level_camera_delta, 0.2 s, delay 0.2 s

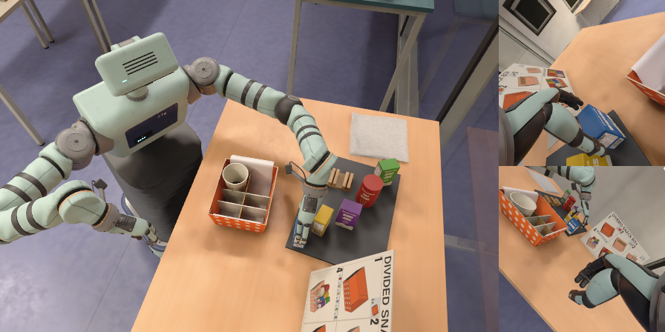R -275 830 366, 0 100 0, 98 0 -18, 14, tips 13 26 104, 17 53 105, 4 53 105. L 131 924 440, 0 100 0, 22 0 98, 74, tips 12 4 105, 18 -83 106, 3 -83 105. Base. Camera 1023, -2 82 57, 100 2 0

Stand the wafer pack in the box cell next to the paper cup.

R500500500500500500499t500499500m500500500 L499508500500500500495t500497500i500503500m500503500 B500500500
